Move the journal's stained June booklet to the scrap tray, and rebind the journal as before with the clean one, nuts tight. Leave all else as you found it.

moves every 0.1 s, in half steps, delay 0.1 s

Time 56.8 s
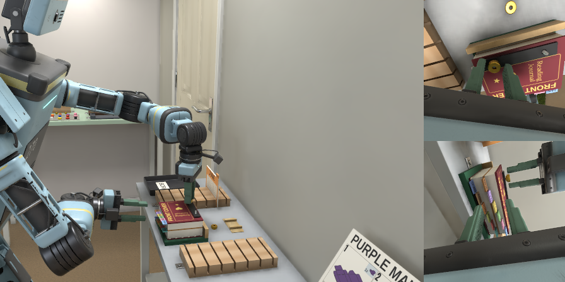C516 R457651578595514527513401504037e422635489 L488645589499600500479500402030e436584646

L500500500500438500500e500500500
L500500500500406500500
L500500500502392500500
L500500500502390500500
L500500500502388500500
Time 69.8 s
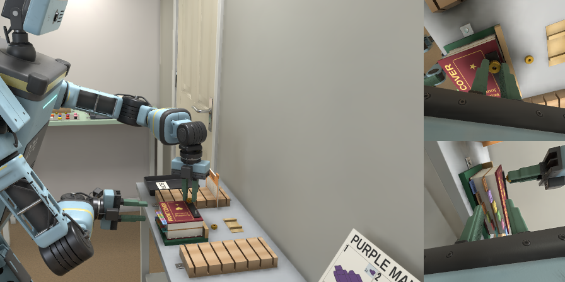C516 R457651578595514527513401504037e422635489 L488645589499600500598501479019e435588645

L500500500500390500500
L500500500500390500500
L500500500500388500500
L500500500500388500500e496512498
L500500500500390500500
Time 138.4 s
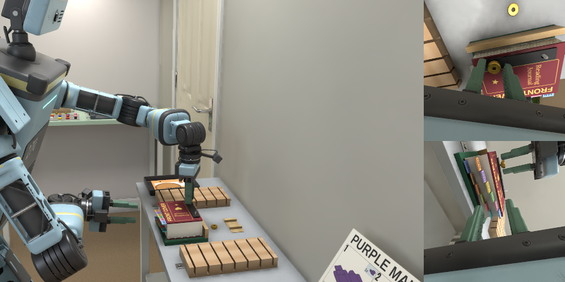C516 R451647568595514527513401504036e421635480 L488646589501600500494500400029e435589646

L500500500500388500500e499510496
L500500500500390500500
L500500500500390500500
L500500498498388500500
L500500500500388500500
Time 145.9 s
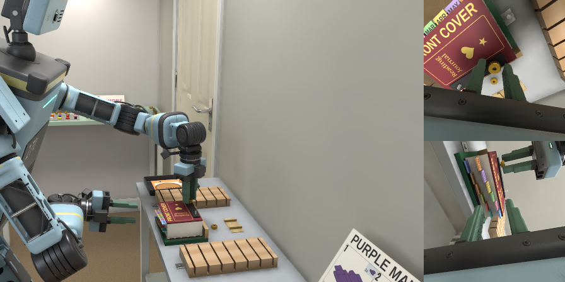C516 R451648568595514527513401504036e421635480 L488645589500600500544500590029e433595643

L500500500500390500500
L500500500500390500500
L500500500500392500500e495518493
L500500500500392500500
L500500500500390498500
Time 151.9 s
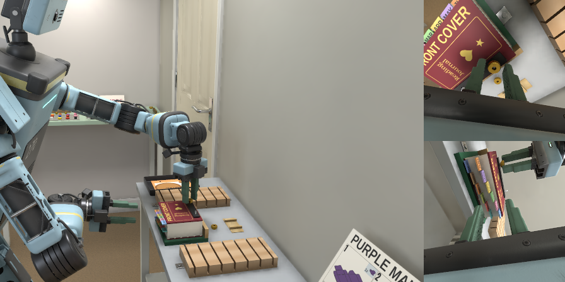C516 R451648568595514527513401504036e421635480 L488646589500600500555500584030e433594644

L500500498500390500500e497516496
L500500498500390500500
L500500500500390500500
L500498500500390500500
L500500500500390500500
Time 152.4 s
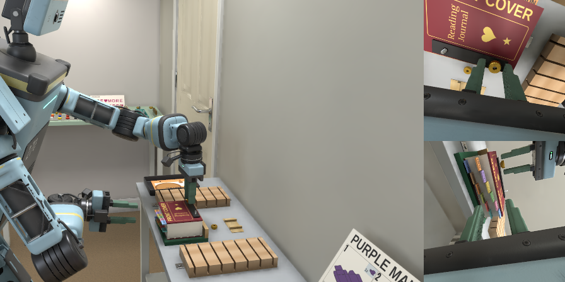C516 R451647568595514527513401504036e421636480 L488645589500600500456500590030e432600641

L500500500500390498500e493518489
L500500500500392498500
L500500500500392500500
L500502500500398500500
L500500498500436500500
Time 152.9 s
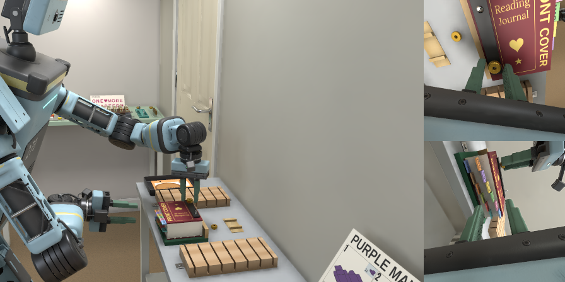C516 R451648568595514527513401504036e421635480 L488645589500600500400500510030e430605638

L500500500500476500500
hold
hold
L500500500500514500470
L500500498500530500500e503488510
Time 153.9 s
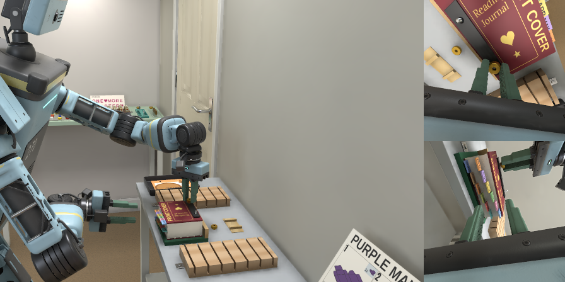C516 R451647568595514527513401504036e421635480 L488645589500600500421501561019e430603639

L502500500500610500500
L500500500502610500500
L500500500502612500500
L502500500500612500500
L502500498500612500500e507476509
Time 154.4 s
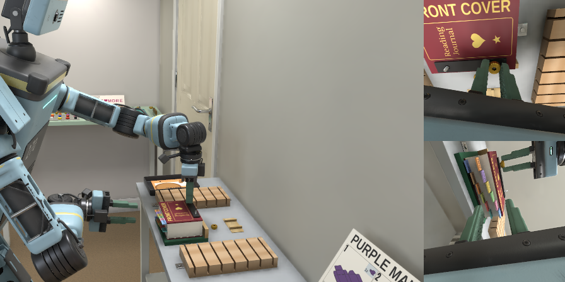C516 R451647568595514527513401504036e421635480 L488646589500600500513500599019e432598642

L502500498500612498500
L502500498500612498500
L500500498500612500500
L500500498500610500500
L500500498500610498500e505480505
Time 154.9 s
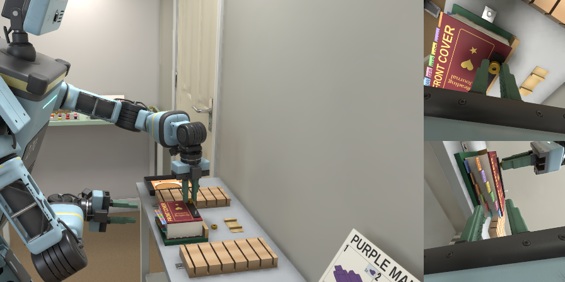C516 R451647568595514527513401504036e421635480 L488646589500600500592500538019e434593644

L500500498500612498500
L500500498500612500500
L500500498500612500500
L500500498500612500500
L500500498500612500500e506482503
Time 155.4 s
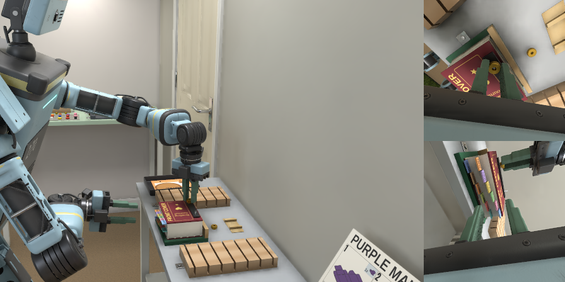C516 R451647568595514527513401504036e421635480 L488646589500600500580499440019e435588645

L500500498500612500500
L500500498500612500500
L500500498500612500500
L500500500500612500500
L500500500500610500500e502486502
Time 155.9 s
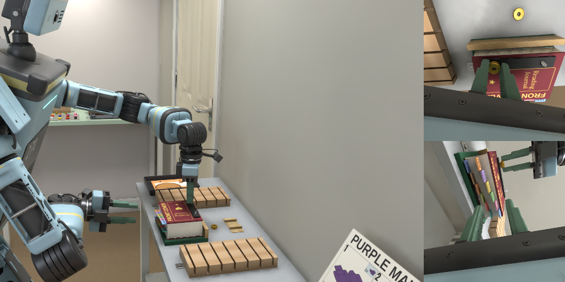C516 R451647568595514527513401504036e421635480 L489646589500600500487500401019e436585646

L500500500500602500510
L500500500500558500500
L500500500500504500500
L500500500500450500500
L500500500500412500500
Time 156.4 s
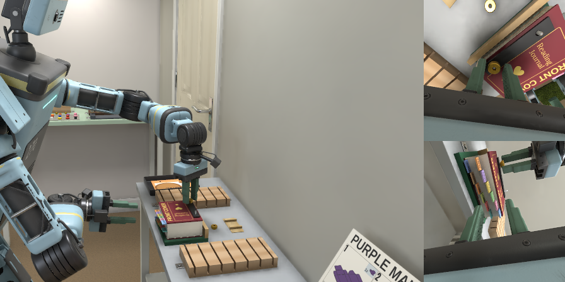C516 R451647568595514527513401504036e421635480 L489646588500600500443500418029e436583646

L500502500500398500500e498506502
L500500500500396500500
L500498500500396500500
L500500500500396500500
L500502500500396500500
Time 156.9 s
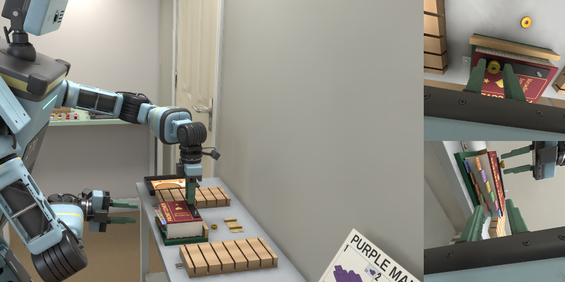C516 R451647568595514527513401504036e421635480 L489646588500600499533499406029e436585646

L500500500500396500500
L500500500500396500500e496508500
L498502500500396500500
L500500500500396500500
L500500500500396500500
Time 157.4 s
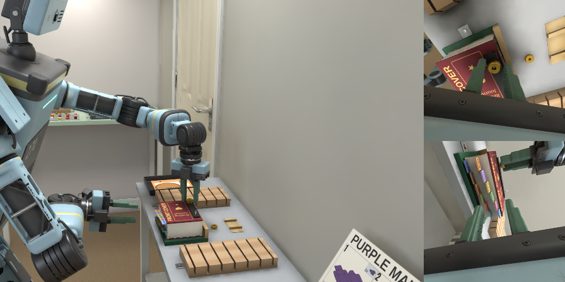C516 R451647568595514527513401504036e421635480 L488646589500600499597500475029e435589645

L500500500500396500500
L500500500500396500500e498510498
L500500500500396500500
L500500500500396500500
L500500500500396500500
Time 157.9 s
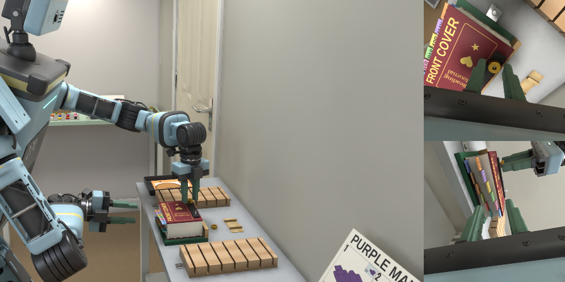C516 R451648568595514527513401504036e421636480 L488646589501600500581500558029e434593644

L500500500498396500500
L500502500498396500500e495514495
L500500500500396500500
L500500500500396500500
L500502500500396500500
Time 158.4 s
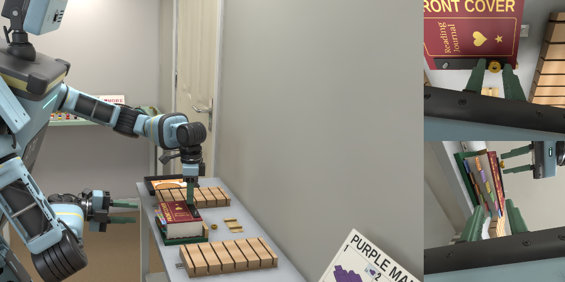C516 R451647568595514527513401504036e421635480 L489646589501600500487500599029e432597642

L500500500500396500500
L500500500500396500500e495516491
L500500500500396500500
L500500500500404500500
L500500500500440500500
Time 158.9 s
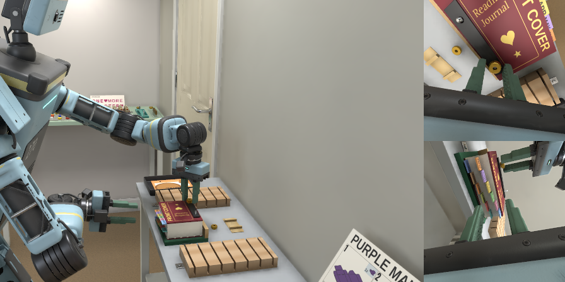C516 R451647568595514527513401504036e421635480 L488646589500600500411500545029e431603640

L500500500
hold
L500500500500500500500
L500500500
L500500500500502500471
L500500500500512500500
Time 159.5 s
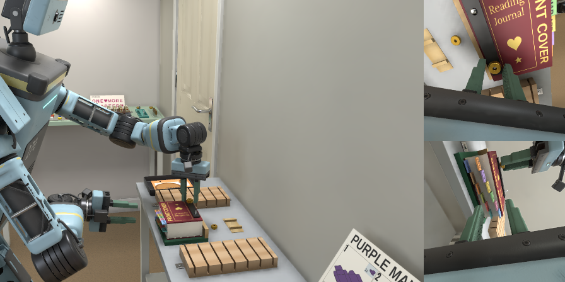C516 R451647568595514527513401504036e421635480 L488646589500600500404500529029e430605638

L500500500500528500500
L500500500500558500500
L500500500500586500500e506478515
L500500500500600500500
L502500500500602500500
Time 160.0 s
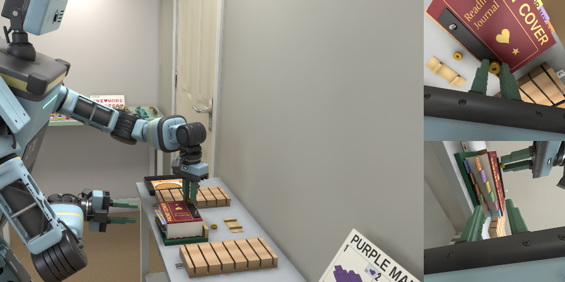C516 R451647568595514527513401504036e421635480 L488646589500600500431500572019e431602640

L502500500500602500500
L502500500500602500500
L500500500500604500500
L500500498500604500500e507476509
L500500498502602500500
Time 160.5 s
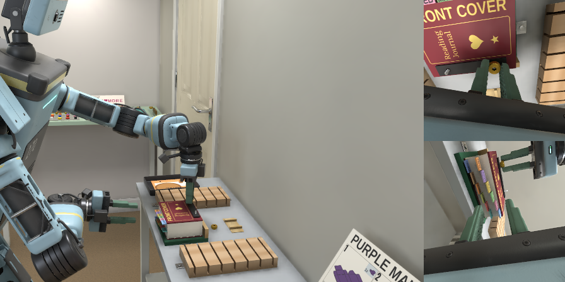C516 R451647568595514527513401504036e421635480 L488646589500600499520501598019e432597643

L502500498502602500500
L502500498500604498500
L502500498500604498500
L500498498500602500500
L500498498500602500500e505480505
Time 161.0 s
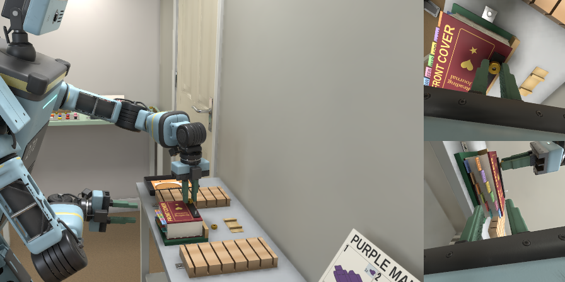C516 R451647568595514527513401504036e421635480 L488646589500600500592500540019e434592644

L500498498500602500500
L500498498500602500500
L500498498500604500500
L500498498500604500500
L500498498500602500500
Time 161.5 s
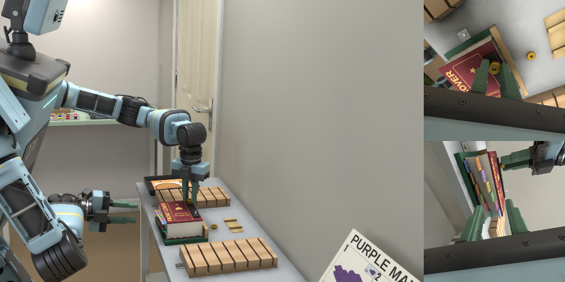C516 R451647568595514527513401504036e421635480 L488646589500600500585500447019e435588645

L500498498500600500500e504482502
L500498500500588500500
L500498500500572500500
L500498500500554500500
L500498500500540500500
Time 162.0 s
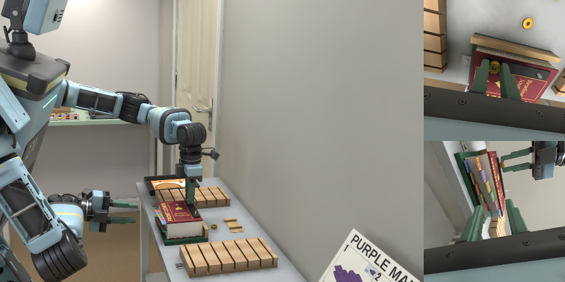C516 R451647568595514527513401504036e421635480 L488646589500600500523500403019e436585646

L500500500500526500500
L500500500500516500500
L500500500500510500500
hold
hold
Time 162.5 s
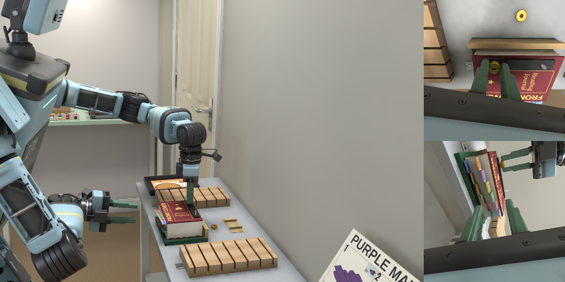C516 R451647568595514527513401504036e421635480 L488646589500600500504500400019e436585646

L500500500500538500500
L500500500500574500500
L500500500500568500500
L500500500500544500500
L500500500500528500500
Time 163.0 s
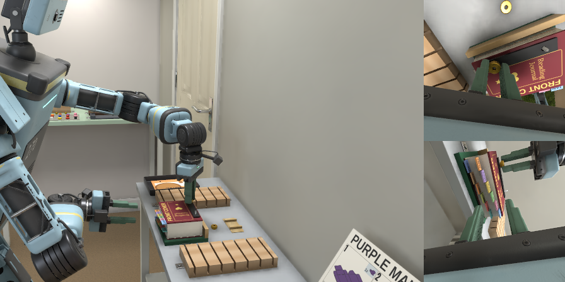C516 R451647568595514527513401504036e421635480 L488646589500600500464500407019e436584646

L500500500500518500500
hold
hold
L500500500500502500512
hold
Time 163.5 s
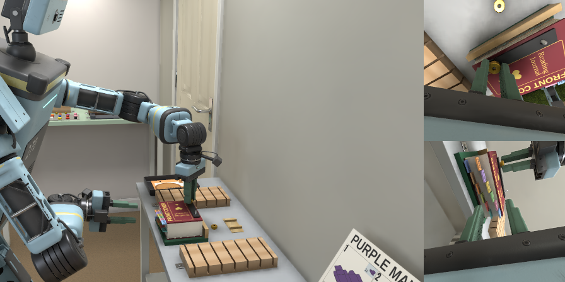C516 R451647568595514527513401504036e421635480 L488646589500600500454500411019e436584646

hold
hold
L500498500e502492502
L500486500
L504476499500496500500
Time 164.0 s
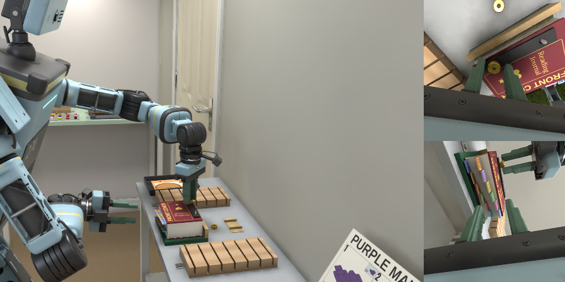C516 R451648568595514527513401504036e421635480 L488645589500600500453500411031e436583646

L528474489500484500503
L551482480500470500500
L572496473500462500500
L580510472500460500500
L564530476500460498500
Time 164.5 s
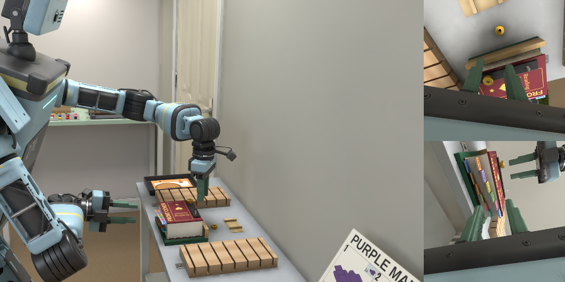C516 R451647568595514527513401504036e421635480 L500641584500600500475500403034e441581637

L542548485500462498500
L521548495500462498500
L508534499500456498500
L500518500500432500500e499506496
L500506500500406500500e498500500
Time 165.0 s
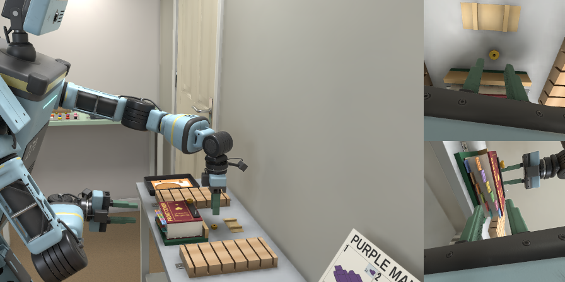C516 R451647568595514527513401504036e421635480 L508651581500600500516500401034e443585622

L500500500500394498500
L500500500500390500500
L500502500498390500500
L500500498498390500500
L500500502500392500500e500502500
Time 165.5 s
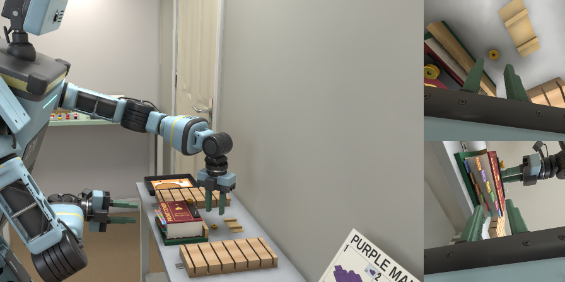C516 R451647568595514527513401504036e421635480 L508652581501600499592499460034e443587622

L500500500500392500500
L500500500500390500500
L498500500500390500500
L500498500500390500500
L500500500498390500500e498504498
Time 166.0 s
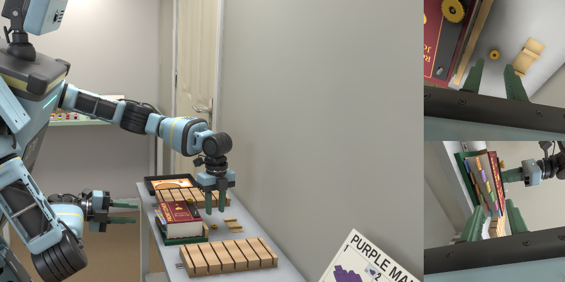C516 R451647568595514527513401504036e421635480 L508651581501600500587500549034e442588622

L500502500498390500500
L500500500500390500500
L498502500500390500500
L500500500498392500500e500506500
L500500500498392500500
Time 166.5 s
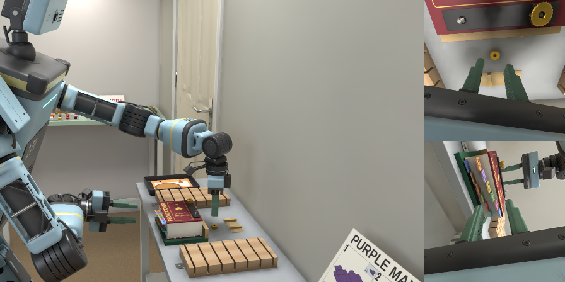C516 R451648568595514527513401504036e421635480 L508652581500600500493500600034e441591621

L502498500500390500500
L500500498500390500500
L500500500500390500500e498508498
L498502500498390500500
L500500500500398500500
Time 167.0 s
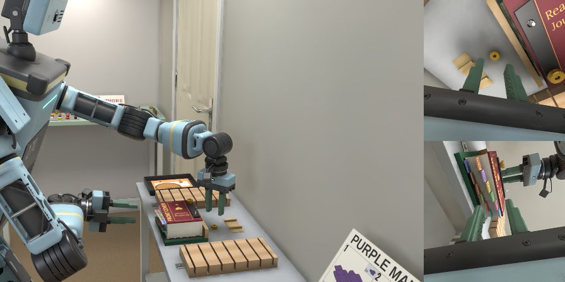C516 R451648568595514527513401504036e421635480 L508652581500600500411500546034e441593620

L500500500500436500500
hold
hold
L500500500500500500500
hold
L500502500
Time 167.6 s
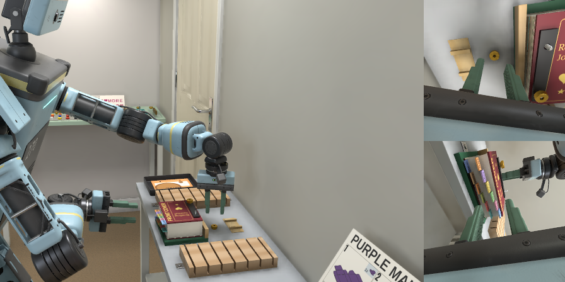C516 R451647568595514527513401504036e421635480 L508652581500600500400500509034e440594619

L500510500
L500522500
L500534502
L500542502
L500538500
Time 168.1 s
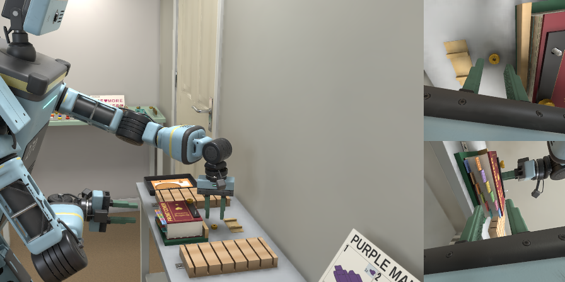C516 R451647568595514527513401504036e421635480 L508657581500600500400500509034e440596618

L500528498
L500522500
L500518500
L500510500
hold
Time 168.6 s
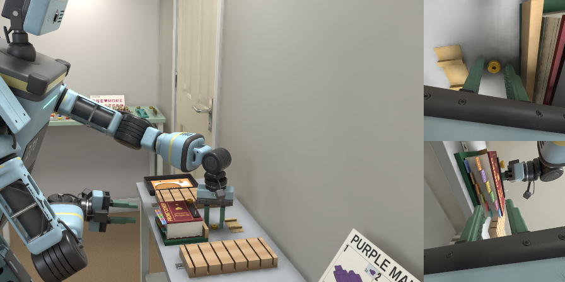C516 R451647568595514527513401504036e421635480 L508664581500600500400500509034e439598615

hold
L500500500500500502466
hold
hold
hold
hold
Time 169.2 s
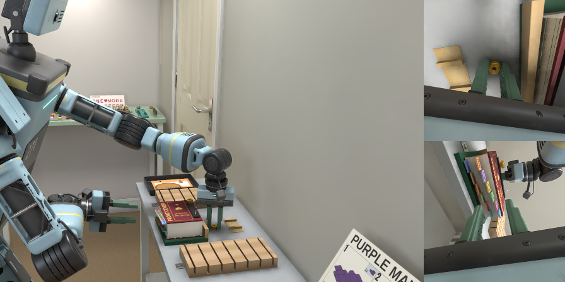C516 R451647568595514527513401504036e421635480 L508664581499600500400499509019e439598614

hold
L500484500500496498500
L500466500500490500500e504486517
L500440500500488500500e509474521
L498418498500488500500
L485410488500490500500
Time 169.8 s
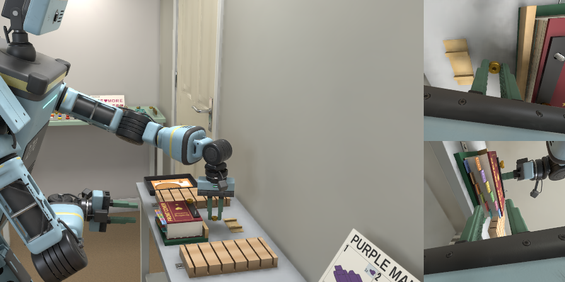C516 R451647568595514527513401504036e421635480 L508654581500600500400500502019e440595618

L469420476500490502500
L451450460500490502500
L438482450500488502500
L447500457500488500500
L465502471500490500500
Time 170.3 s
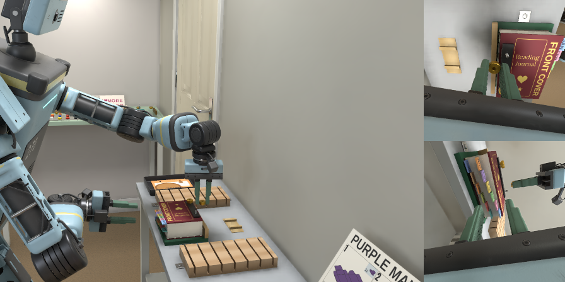C516 R451648568595514527513401504036e421635480 L497640572500600500400500492019e439595623

L484502486500494502500
hold
hold
L500500500
hold
L500506500
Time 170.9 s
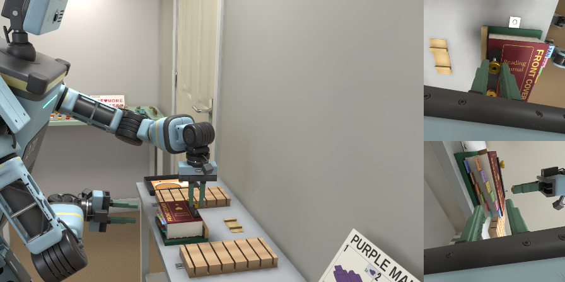C516 R451647568595514527513401504036e421635480 L494641569499600500401499488019e439597623

L498514500498500498500
L498516500e497504508
L500514500
L502510500
L500510500
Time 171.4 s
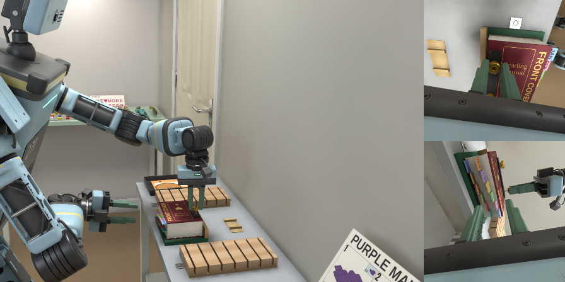C516 R451647568595514527513401504036e421635480 L493644569500600499401500488019e438598624

L500506500
hold
hold
hold
L500500500500506500500
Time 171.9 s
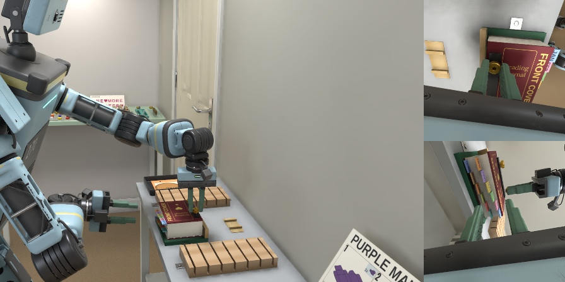C516 R451647568595514527513401504036e421635480 L494645569500600499401500488019e438599624

L500502500500518500500
L500504500500538500500
L500506500500560500500
L500506502500574500500
L500504502500580500500
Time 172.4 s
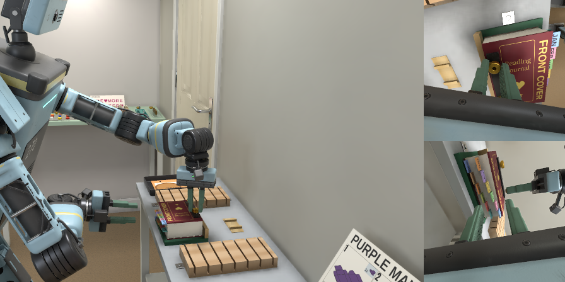C516 R451647568595514527513401504036e421635480 L493645569500600499402500522019e438598624

L500504502500580500500
L500504500500582500500
L500504500500582500500
L500504500500580500500
L500504500500580498500
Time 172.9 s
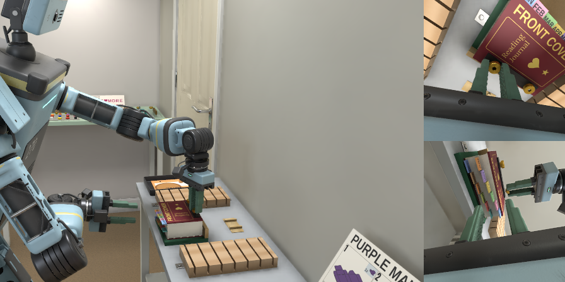C516 R451648568595514527513401504036e421635480 L493645569500600499444501583019e439595625

L500504500500582498500
L500504500500582500500
L500504500500582500500
L500504500500580500500
L500502500500580500500
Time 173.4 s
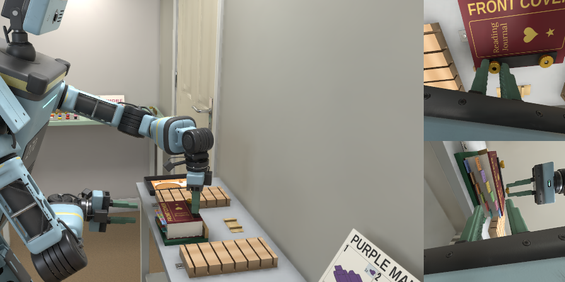C516 R451647568595514527513401504036e421635480 L493645569500600499516501599019e440593626

L500504500500582500500
L500504500500582498500
L500504500500580498500
L500504500500580500500
L500504500500582500500
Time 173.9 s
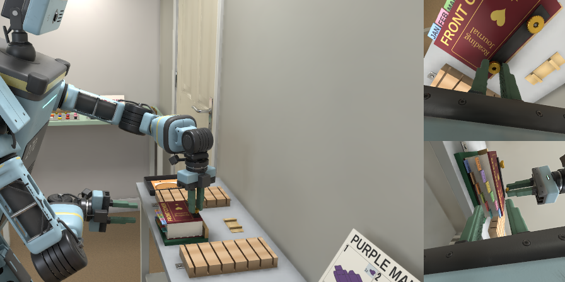C516 R451647568595514527513401504036e421635480 L493645569500600499579500561019e440590627

L500504500500582500500
L500504500500580500500
L500504500500580500500
L500504500500582498500
L500504500500582498500
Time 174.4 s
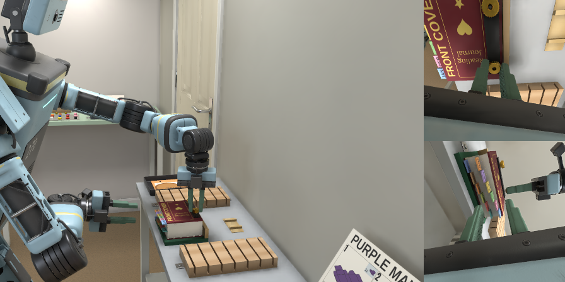C516 R451647568595514527513401504036e421635480 L493645569500600499600500490019e441588627

L500504500500580500500
L500504500500580500500
L500504500500582500500
L500504500500582498500
L500504500500580498500
